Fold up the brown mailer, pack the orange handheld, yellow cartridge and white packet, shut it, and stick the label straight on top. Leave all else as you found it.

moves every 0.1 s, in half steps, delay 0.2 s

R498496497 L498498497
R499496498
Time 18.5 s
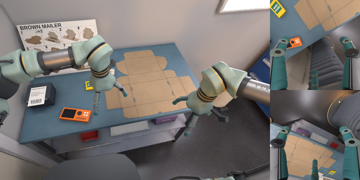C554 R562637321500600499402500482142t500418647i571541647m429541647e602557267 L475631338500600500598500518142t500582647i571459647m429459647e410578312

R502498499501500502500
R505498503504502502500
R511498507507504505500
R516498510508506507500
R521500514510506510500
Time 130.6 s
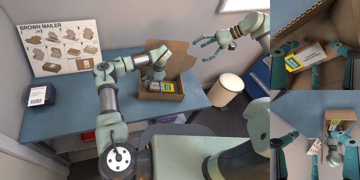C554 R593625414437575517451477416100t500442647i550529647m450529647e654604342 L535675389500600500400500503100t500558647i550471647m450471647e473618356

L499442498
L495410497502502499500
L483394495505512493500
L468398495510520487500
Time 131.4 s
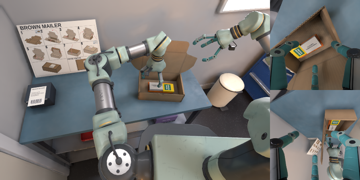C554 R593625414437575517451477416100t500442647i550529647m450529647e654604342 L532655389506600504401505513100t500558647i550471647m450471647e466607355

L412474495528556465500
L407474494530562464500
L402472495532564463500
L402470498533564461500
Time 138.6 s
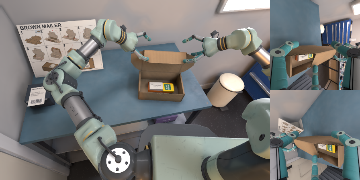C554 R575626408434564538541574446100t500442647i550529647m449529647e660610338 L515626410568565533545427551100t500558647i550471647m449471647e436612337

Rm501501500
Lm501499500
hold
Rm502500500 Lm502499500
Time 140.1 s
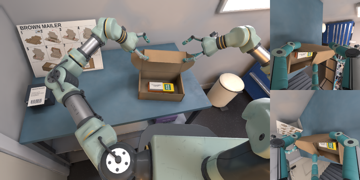C554 R575627408436569534537566435085t500451647i544525647m455525647e658609339 L515627410566569530542434562085t500549647i544475647m456475646e437610338

R505516483444540500500t500504500i495498500m505498500 L495516484444460503500t500496500i495502500m505502500
R500518484442538507500t500505500m505498500 L499518483442462497500t500495500i496500500m505502500
R496518482441534513500t500504500 L504518482441466493500t500496500
R492518483445532518500t500504499i493498498m507496499 L506518482443470486500i495500499
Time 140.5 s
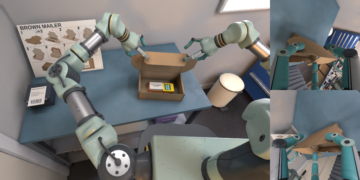C554 R576629405445579526521543412072t500456647i537519647m460523647e655603341 L514629407557579522527457586071t500543647i537481647m461477647e439605340

R486518483449526522500t500504499i492498498m507495499 L512516483447474481500t500496499i492502498m507506499
R483516485457522526500t500505499i490498498m508493498 L516514482456478476500
R479514486465518527500m506493499 L520512484463482476500t500501500i500496501m502503500
R477514487473514531500t500498501i502506502m500497501 L523514487472488471500t500502500i501494501m500503500
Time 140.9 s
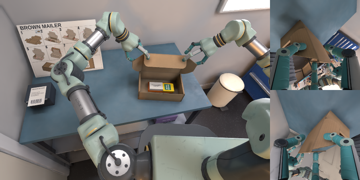C554 R576632403440579511502515401063t500462646i534514645m465523646e652604343 L514632404560579507509485599063t500539646i535485646m465478646e442605343

R477514493479508534500i504507502 L521514491477494467500t500502501i502493502m499502501
R478518497479492534500i504508502m498498502 L519516495477508467500i501493501
R479518499478480530500i502508501m499497501 L519516498478520472500i499493501
R483512501485478520500i500507501 L517512499484520480500i498494501
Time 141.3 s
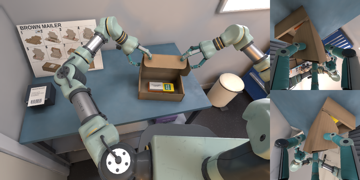C554 R572634401428569503494498400064t500461647i536516646m465522646e653611343 L517634402572569498501502600065t500540647i537483646m465479647e443611343

R489506499491488512500i498506501m502496500 Li497495501
Ri497504501 Li497497500
R496500495i496502500m503496500 Li497499500
Ri496500500m504497500 Li497500500m503502500
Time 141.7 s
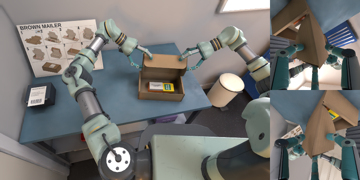C554 R570636401421560490505489401069t500461647i538523647m463521647e648615345 L519636402578560485511511599067t500540647i536476647m464480647e448614346

Ri495499499m504497499 Li496501499
R498500497503500500500i495498499m505497499 Li496502499m503502499
R495502491507496499500i494497499 L504502492507504499500
R495506481513494500500m506498499 L504504482513506500500i496503499m504501499
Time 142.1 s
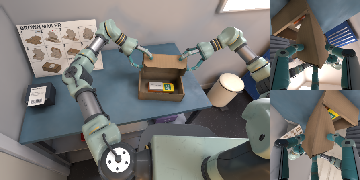C554 R570636401420560490505489401068t500461647i538524647m463520647e648616345 L519636402579560485511510599067t500540647i536477647m464480647e448614346

R494510469523492500500i494497499m506499499 L504510469523508500500
R495514461530490499500i494497499m506500500 L504514459530510499500m504500500
R495520455539490498500m507500500 L501518453539510498500i497503500m504500500
R496522452544492498500i495497499 L503522452544508498500
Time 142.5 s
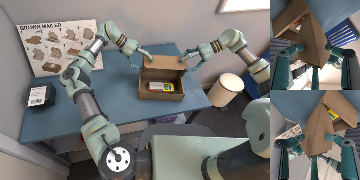C554 R570637398421561492508497400065t500461647i535522647m463518646e650617344 L520637399578561487514503599065t500540647i534478646m464481646e446615345

R496526452547494499500 L501524453547506499500i498502500m504500500
R495526455546494497500i498499500m505500499 L501524456546504500500i499501500
R496524462537488492500i499499500m505500499 L503522462535512506500
R492522471525480483500i500500501 L505520471524520514500m502500500
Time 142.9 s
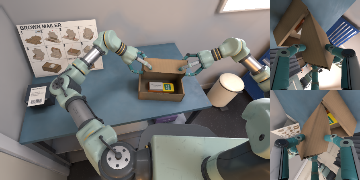C554 R569640391422563503512520403061t500461647i532519646m466519647e658621338 L520641392578563498519479596062t500540647i533481646m466481646e437621337

R492520476516474475500i501500501 L510518477514526525500t500499499i500500501
R490518480509474470500i501501501m503500500 L511518481511526530500m501500500
R491520482510478467500 L512518480512522531500i499500500m500501500
R491520482511484466500m502499500 L508518478513516533500t500498500m499501500
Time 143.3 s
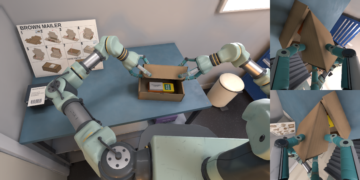C554 R568644386428569504525532409062t500460647i533519647m467520646e660621336 L520644388572569500531468589063t500541647i534480647m468480647e434621334

R494524479513492465500i500499500 L506522478514508535500
R497526480516502465500m501498500 L501526479516498536500i498502499m499501500
R501528479518510465500i499498499 L498530478519490534500t500497500
R506530478522516470500m501496500 L496532478522484528500m499501500
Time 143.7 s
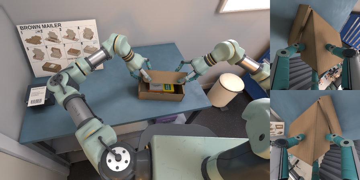C554 R568648384441580503538531413065t500459647i535521647m467522647e657615340 L521648385560580499544468584065t500541646i535479647m467480647e436616337

R507530479524516476500m501495499 L491532479524482524500t500496500
R508530481524516482500i501501500 L490532480525482519500i501500500
R508528484522512486500t500504499m502494498 L491530482523486513500
R506526485520508490500t500503499i499500500m502495499 L493530485520490510500t500494499i501499500
